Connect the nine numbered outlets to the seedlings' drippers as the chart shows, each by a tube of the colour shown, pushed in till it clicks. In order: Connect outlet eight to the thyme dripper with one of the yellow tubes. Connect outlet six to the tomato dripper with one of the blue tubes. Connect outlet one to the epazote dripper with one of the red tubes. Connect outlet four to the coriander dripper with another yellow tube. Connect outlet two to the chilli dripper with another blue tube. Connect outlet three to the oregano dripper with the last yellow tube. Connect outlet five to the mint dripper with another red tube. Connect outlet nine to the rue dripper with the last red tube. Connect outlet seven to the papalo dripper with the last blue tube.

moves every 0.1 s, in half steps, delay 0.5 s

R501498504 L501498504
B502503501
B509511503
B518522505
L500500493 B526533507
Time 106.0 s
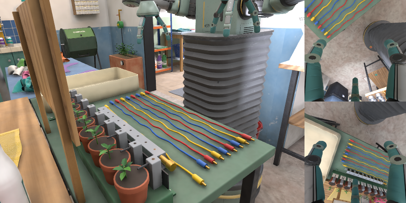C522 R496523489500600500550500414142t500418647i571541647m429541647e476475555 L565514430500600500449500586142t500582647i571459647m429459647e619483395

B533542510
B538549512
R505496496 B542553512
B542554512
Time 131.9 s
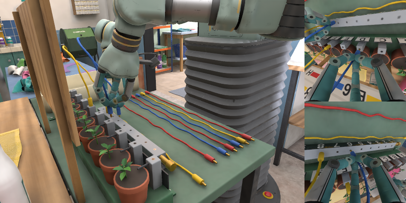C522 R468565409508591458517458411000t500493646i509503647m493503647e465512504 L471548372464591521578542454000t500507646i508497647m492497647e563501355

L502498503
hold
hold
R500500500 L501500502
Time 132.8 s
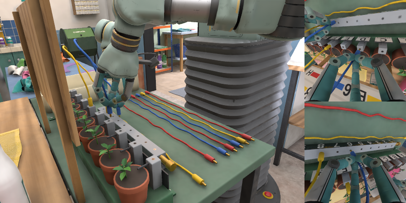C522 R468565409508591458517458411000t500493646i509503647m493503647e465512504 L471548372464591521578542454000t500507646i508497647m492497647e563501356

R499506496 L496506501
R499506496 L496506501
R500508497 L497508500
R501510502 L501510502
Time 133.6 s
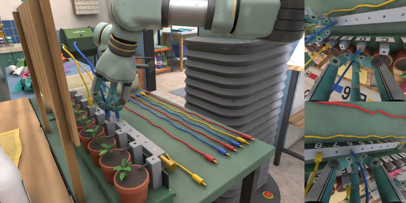C522 R467568407508591458517458411000t500493646i509503647m493503647e465514502 L469551372464591521578542454000t500507646i508497647m492497647e561503357

R502516506
hold
hold
hold
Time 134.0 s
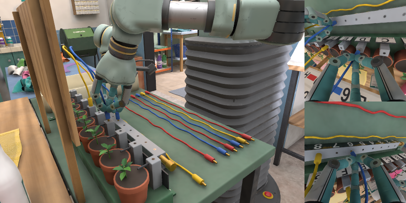C522 R467569407508590458517457411000t500493646i508504647m493504647e465515503 L469552372463590521578543454000t500507646i508496647m492496647e561504357

R502516503516500501500 L502516499493500488500
R501520502528500504500 L500520497486500475500
R503526500539500506500 L499524498480500467500
R502530499540500507500 L500530500480500463500
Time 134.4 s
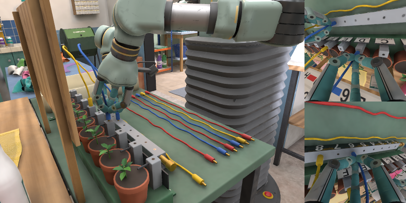C522 R467570408508590457517457412000t500493646i508504647m493504647e466516504 L470553372463590521578543454000t500507646i508496647m492496647e562504357

R501538502534500505500 L500536500484500472500
R501542504i490494495 L502540499
R500542507t500504498i489494495m511494495 L503534498t500497498i490505495m511506495
Rt500503498i490495495m510495495 Lt500496498i489505494m512506494
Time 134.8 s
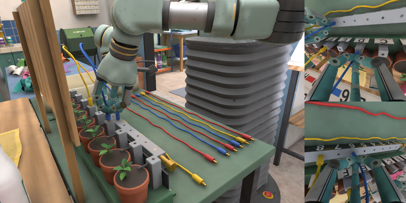C522 R467570408507592461517461410000t500494646i508505647m492505647e466514501 L470553372466592519579539453001t500506646i508496647m492495647e560503358

L504534499t500495498i488506494m513507494
Lt500494497i487507493m514507493
Li485507492m515508492
Lt500493496i484508491m516509491
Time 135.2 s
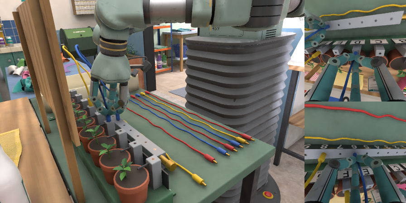C522 R467571408504597477519476405001t500494645i509504647m492504647e467509491 L470554372479597511583523450001t500506645i509496647m491496647e552498364

R501518504t500502499i490496496m509496496 L504520499t500495497i486507492m514507492
R502494503t500497500i496499498m503499498 L503494500t500501499i493503496m507503496
R503482510t500492501i502502499m498502499 L511482502t500508501i501498499m498498499
R505478524t500491502i504503500m495503500 L527478500t500510502i504496500m495497500
R513476538501500502500t500493501i504504500m495503500 L552474509498500497500i504496500m495496500
R527474550502500503500m496502501 L579468525i504497501
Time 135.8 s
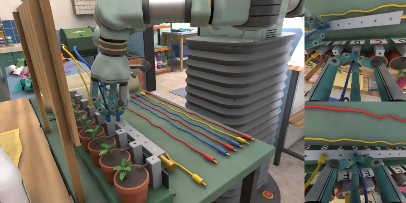C522 R467572408504597478519477404001t500495645i510504647m491504647e468509491 L470554372480597511583523450000t500505645i509496647m491496647e551498365

R542470556510496507500i501501500m499501500 L602460546491504492500i502499500
R550462563526490511500 L617446559483510480500
R543462573540482517500 L629446555470516467500
R526470591554478522500 L639460538461520454500
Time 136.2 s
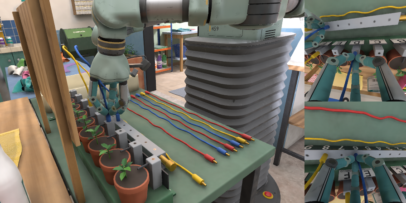C522 R467571409505598480518479404006t500490646i511505646m490505646e467507491 L470554372482598511584521450005t500509645i510495646m490495646e552496364

R499490606562474526500e511416462 L636496508453524448500e497438510
R473510613567474530500 L620536477451526444500m501500500e481450522
R451528612570474530500 L602574453450528443500e464482529
R439540608570474530500 L589600438450528443500
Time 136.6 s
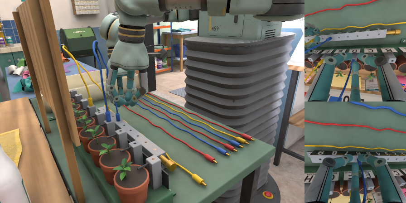C522 R472566417502599484521484403015t500485646i514508647m487508646e465503497 L484548377485599507584516448015t500515647i514492646m486492646e561492356

R437546602569474528500 L579616435451526444500
R444550592563474528500 L570620440453524448500
R457546572556476525500 L555614454458522454500
R473540550548480521500 L537598470464520462500
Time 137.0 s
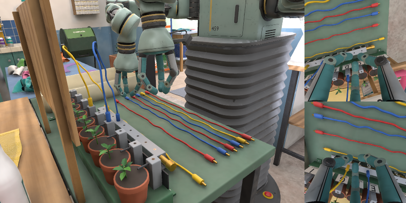C522 R474564431491599510532512406015t500485646i514508647m487508646e466490492 L503544380506599488578488439015t500515647i514492646m486492646e563481356

R484528529535486516500 L521572484474514475500
L511542494484508485500
R499506506508496504500
R502500503
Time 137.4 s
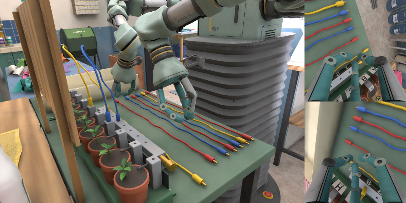C522 R463571451470584546539555426015t500485646i514508647m487508646e469487484 L520562369533584456556445438015t500515647i514492646m487492646e555483362

hold
hold
R502514516502498503500 L517514500499502498500
R503532530505498504500 L530530497498504497500
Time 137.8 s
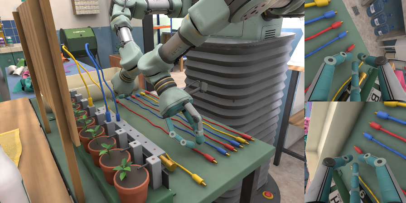C522 R459576457457568560539573444015t500485646i514508647m487508646e473490475 L525576364542568440540427445015t500515647i514492646m487492646e547492369

R504546535506498505500 L535544496496504495500
R502546526 L526546498
R502532513 L513534500
R502516506 L506518501
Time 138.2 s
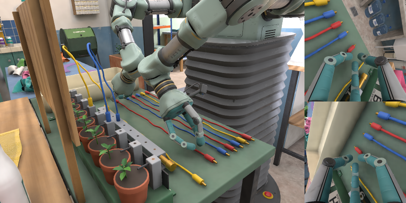C522 R459576458457567560539574445015t500485646i514508647m487508646e473490475 L525576364543567439539426445015t500515647i514492646m487492646e546493370

Lm499498501
Rm500503501 Li500497502
Ri501504501 Li500496502m499496502
Ri501505502m500505502 Lm499495502
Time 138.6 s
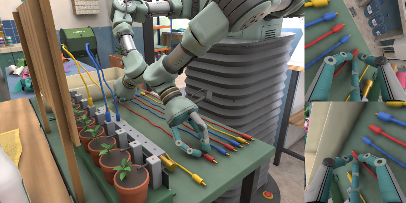C522 R459582462455565562538576448015t500485646i514508647m487508646e473495475 L529582363543565437536424446015t500515647i514492646m487492646e547497369

Rt500504500i497501501m504501501 Lt500495500i496499501m503498501
Lm504499501
Rt500504500i497500501m505500500 Lt500495500i496499501
R500502503t500504500i496500501m505500500 Lt500499500i495500501m504499501
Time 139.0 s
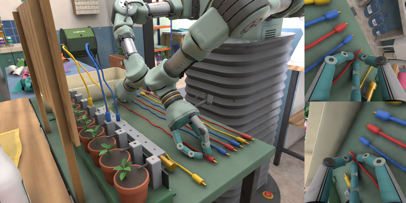C522 R459584462454564561538577448013t500485646i513505645m487505646e473497475 L529584363543565437536424446012t500515647i513496646m487496645e546499370

Rt500501500i499502500m501502500 Lt500500499i500497500m504500500
Rt500506497i493499496m508498496 Lm505500500
Rt500507497i492498496m509498496 Lt500491497i491502496m508502496
Lt500491497
hold
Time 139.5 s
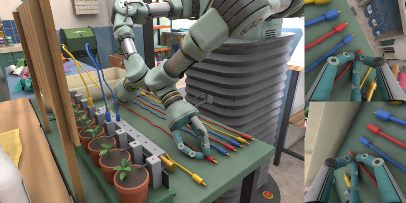C522 R459584462455564562538577448007t500488646i510503646m490503646e473497475 L529584363543565437536424446006t500512647i510497646m490497646e546499370

hold
hold
R500476503491502494500 L502482499506498508500
R500448503480506490500 L503464498515494516500
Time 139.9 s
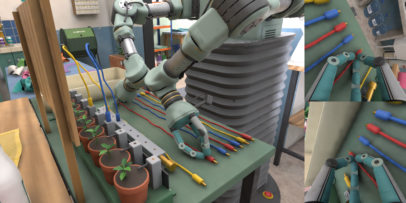C522 R459584462455564562538577448004t500489646i510503645m491503646e473497475 L529584363543565437536424446005t500512647i510498646m492498646e546499370

R500416500462512483500 L503440498527488530500
R505396496450516477500 L503426498537484540500
R508392491441518474500 L502422499543482548500m508502496
R512396483437520472500 L499426498546480551500
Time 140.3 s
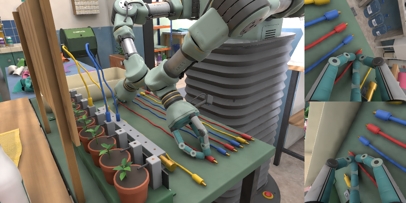C522 R459584462454564562538577448004t500490647i509503646m491503646e473497475 L529584363543565437536424446003t500511647i509497646m491498646e546499370

R514406475434520472500 L495432496548480551500
R518414467436522471500 L492438496548480551500
R522420456436520471500 L489442496550480553500
R529426446436520471500 L488446497548480551500
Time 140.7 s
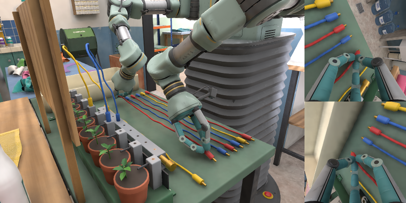C522 R459575462462576553540565435002t500493645i509504646m491503646e468488486 L529578363537576447547435440001t500507646i508496647m491497647e555493361

R538430434436520471500 L485450496548478551500
R547434420434522472500 L482454499548480551500
R557440402437520472500 L477458500547480550500
R566448388441520474500 L474462502544482549500
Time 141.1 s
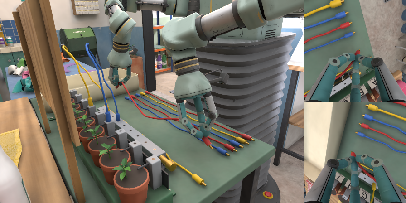C522 R461562458478593529540536416002t500493645i509504646m491503646e463482509 L528568364520593469566464434001t500507646i508496647m491497647e576489348

R573458375450516477500 L471468504537484540500
R579468368462512483500e503536420 L470476507527488530500
R581478361477506490500e507516387 L469484508516492518500
R577486359 L467490510
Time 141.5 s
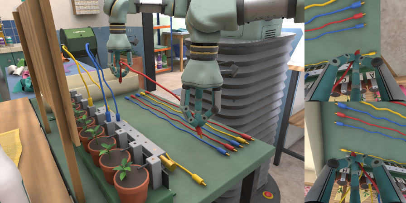C522 R467549447496600492531493405002t500493645i509503646m491503646e462486521 L525560364491600500579507439001t500507646i508496647m491497647e596494341

R565492354 L464494509
R549496348497500500500 L460496507e458496504
R526496345 L457496502
R507498342 L456500501
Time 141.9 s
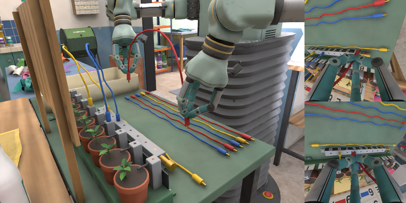C522 R477542430505594466520465408002t500493645i509503646m491503646e461493517 L520555365469594518579535450001t500507646i508496647m491497647e607501340

R486504345 L455506496
R470510350 L455516494
R453520370 L458528491t500496498
R443526395 L464540489
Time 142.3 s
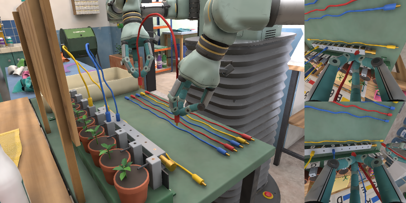C522 R489540403508591459517458411002t500493645i509503646m491503646e465493495 L514553366464591521578542454001t500507646i508496647m491497647e604502340

R450528433 L474540492
R468518467 L485528496
hold
hold
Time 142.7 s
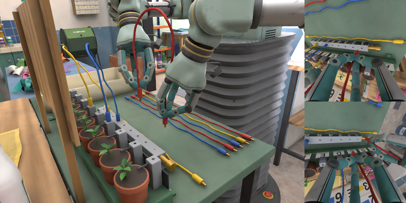C522 R489541381508591459517458411001t500493645i509503646m491503646e475493472 L507554365464591521578542454001t500507646i508496647m491497646e597502341

hold
hold
hold
R494508499 L498514501
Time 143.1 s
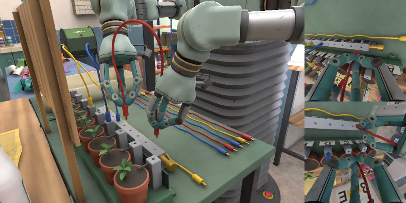C522 R481545363509591459517458411001t500493645i509503646m491503646e486495458 L501561363464591522578542454001t500507646i508496647m491497646e593505343

R490518497 L497526500
R490518497 L496528501
hold
hold
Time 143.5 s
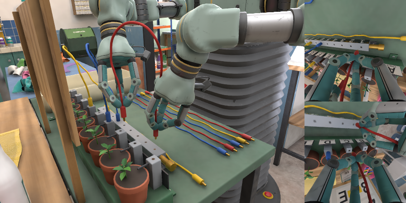C522 R480546363508591458517458411001t500493645i509503646m491503646e486495458 L501561363464591521578542454001t500507646i508496647m491497646e593505343

R501498504
hold
L502496503
hold
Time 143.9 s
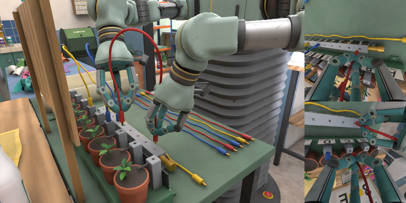C522 R479548362508591458517458411001t500493645i509503646m491503646e487496456 L501565363464591521578542454001t500507646i508496647m491497646e592507343

hold
R502496506
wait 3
R502496506
hold
hold
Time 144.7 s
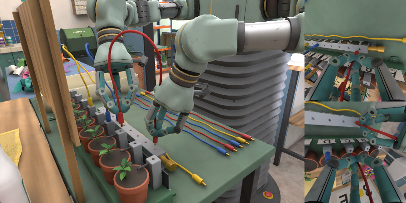C522 R478549362508591458517458411001t500493645i509503646m491503646e487497456 L501566362464591521578542454001t500507646i508496647m491497646e592508343

R500500507 L501500502
R499504508 L503502500
R497508510 L504506499
R497508510 L503506498
R498508507 L502506499
R498506501 L497506500
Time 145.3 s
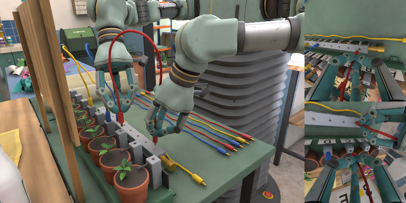C522 R478549362508591458517458411001t500493645i509503646m491503646e487497456 L501566362464591521578542454001t500507646i508496647m491497646e592508343

R499506498 L494506502
R500506497 L492506503
R500508500 L494506502
R500510500 L497508502
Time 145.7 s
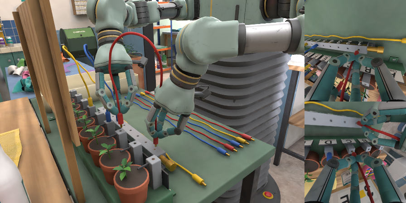C522 R478550363508591458517458411001t500493645i509503646m491503646e486498457 L501566362464591521578542454001t500507646i508496647m491497646e592508343

R502514503 L499514506
R504520502 L500520507
R505520504 L502520506
Lm508503496
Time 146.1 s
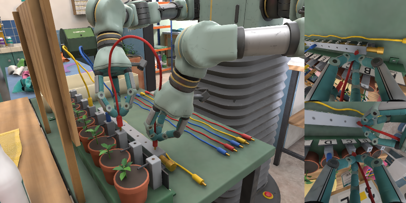C522 R477551362508591458517458411001t500493645i509503646m491503646e487498456 L500568362464591521578542454001t500507646i508496647m491497646e592509343

Ri491497496m509496496
R500512503t500504498i490496495m510495495
Ri489495494m511495494
Rt500505497i488494493m512494493
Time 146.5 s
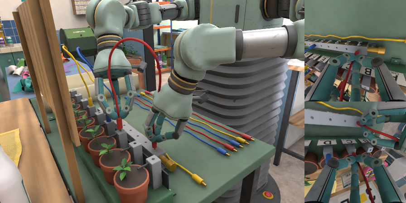C522 R477553362508590458517457411002t500493645i509504646m491504646e488499456 L500569362463590521578543454001t500507646i508496646m491497646e591510344

Rt500506497i487494493m513493493
Rt500506496i486493492m514493492
Rt500507496i485493491m515492491
R502516503507500500500i484492490m516492490 L502516503496500488500
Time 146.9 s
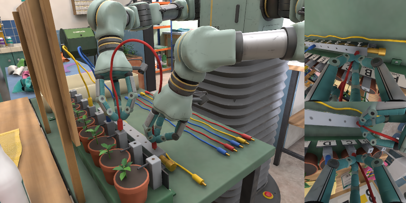C522 R478553362508590458517457411002t500494645i509504646m491504646e488500456 L500570362463590521578543454001t500506645i508495647m491496646e591510344

R502520503511500502500t500508496i483492490m517491490 L502520503488500477500
R503526500517500502500t500509495i482491489m518491489 L501524504482500466500
R501530502518500504500i481490488m519490488 L501530504480500463500
R502536503517500502500t500510494i480490487m520489487 L501536502484500469500
R501542504t500510494i479489486m521488486 L503540500i492506496
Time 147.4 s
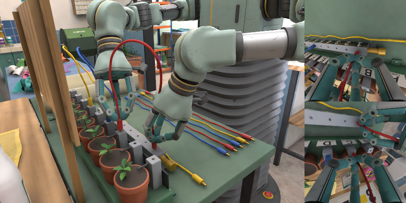C522 R477553362508590458517457411001t500495644i509504646m491504646e488500455 L500570362463590521578543454001t500506645i508495647m491496646e591510344

Rt500510493i478489485m522488485 L507540500
Rt500510493i477488484m523487484
Rt500511493i476487483m524486483 L509540498
Rt500511493m525486482
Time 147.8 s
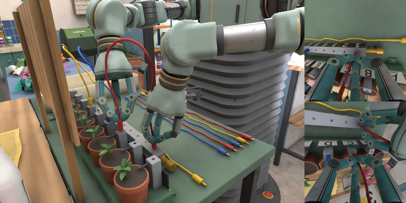C522 R478554361507593463518463409000t500496644i509504646m491505646e493498451 L499570362476596513582528451002t500506645i508494647m490495647e584507346

Rt500511493i475486482m526485481
Rt500512492i474485480m527485480
Ri473485480m528484479
Rt500513491i472484478m528484478 L507542500
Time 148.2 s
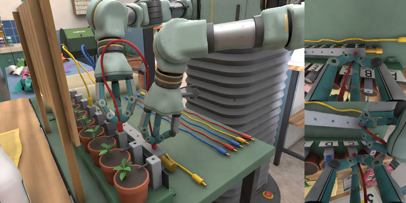C522 R478555361506594465518465408000t500498643i509505646m491505646e497498447 L499571362479597511583523450002t500505645i508495646m490495646e580505347

Rt500514490i471484477m529483476 L508546501
Ri471484476m530483476 L508550501
Rt500515489i470483475m531482474 L510550500
Rt500516489i469483474m532482473
L509550498
hold
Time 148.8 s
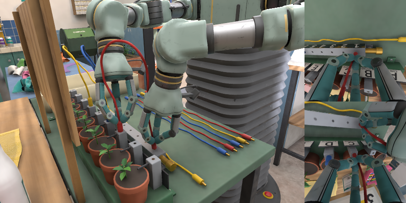C522 R477555361506594465518465408000t500498642i509505646m491505646e498498447 L499571362479597511583523450002t500505645i509495646m490495646e579505347

R502534503
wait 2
L506524501
L501500502500500493500t500501500i494504498m506503498
L501492502505500504500t500506501i500500499m501500500
L501490502512500516500t500510501i505497500m497497500
L504490499519500528500i506496501m496495501
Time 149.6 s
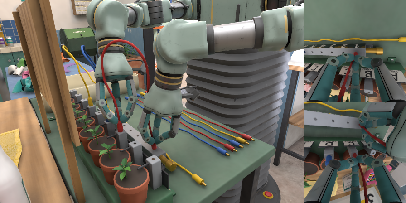C522 R478555361506593465518465408000t500499642i509505646m491505646e498498447 L499571362479597511583524450002t500505645i509495646m490495646e579506347

R504534505 L506488498520500533500t500506501i506495501m496494501
L505490496515500524500i503498501m497497501
L502494496508500514500i501499500m499499500
Lm500501500
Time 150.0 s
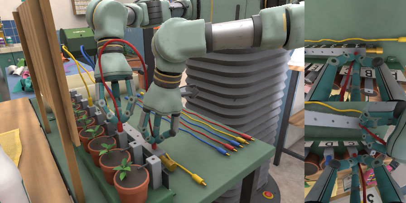C522 R477555361506594465518465408000t500499642i509505646m491505646e497498447 L499571363479597512583524450004t500509645i509496646m489496646e579505347

Li499500500
hold
L500500500
Lt500497500i497502500m503502500
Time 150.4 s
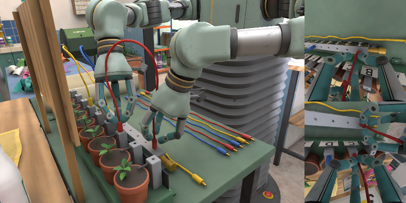C522 R477555361506594466518465408000t500499642i509505646m491505646e497498448 L499569363465591521578541453018t500516646i515491647m485491647e589510344

Lt500495500i496503500m505503500
Lt500495500i496503500
Lt500495500i496503500m505503500
Lt500495500i495503500m505503500
Lt500495500i495503500m505503500
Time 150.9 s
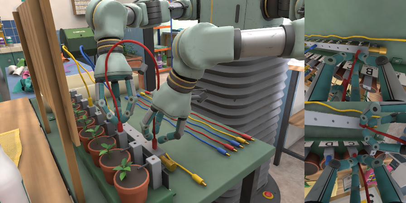C522 R477555361506594466518465408000t500499642i509505646m491505646e497498448 L499569363463591521578542453017t500517647i514491647m485492647e590510344

Lt500500499i495503500m506503499
Lt500501499i494503499m507504498
Li495502499m503502498
Lt500491497i489505494m512506493
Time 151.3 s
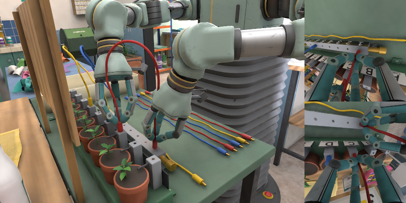C522 R477555361506594466518465408000t500499642i509505646m491505646e497498448 L499569362463591521578542453006t500511647i510495647m490495647e590510344

Lt500490497i488506493m513506492
Lt500490496i488506492m515507491
Lt500490495i487507491m516508490
Li485509490m517509489
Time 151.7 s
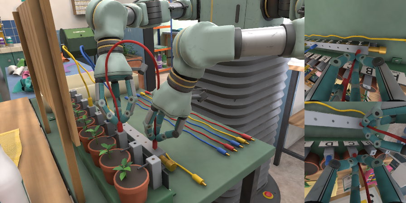C522 R477555361506594466518465408000t500499642i509505646m491505646e497498448 L499568362463591521578542453003t500510646i508496648m491496649e590510344

Lt500489495m518510489
Lt500488494i483510489m519511488
Li482511488m520511487
L498504501498500494500t500487493i481511487m521512486
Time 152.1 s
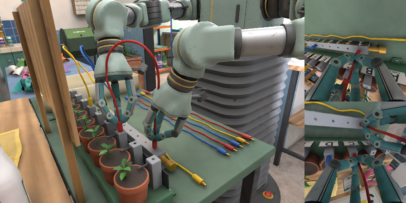C522 R477555361506594466518465408000t500499642i509505646m491505646e497498448 L499568362463591521578542453002t500508646i507495648m491495648e590510344

L498506501491500484500t500486492i480512486m522513485
L498510501485500474500t500485492i479513485m523513484
L496512501480500467500t500485491i478513484m524514483
L496516501482500469500t500484490i477514483m525515482
L497520502488500477500
L498526501t500487493i481512487m521513486
L501532502t500491495i486508491m516510490
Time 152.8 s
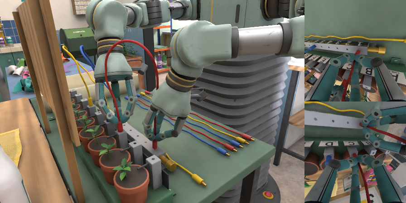C522 R477555361506594466518465408000t500499642i509505646m491505646e497498448 L499568362467592519579538453002t500507646i507495648m491495648e589509344

L502536499t500495498i491506495m511507494
L503540500
L503544500
L503546500
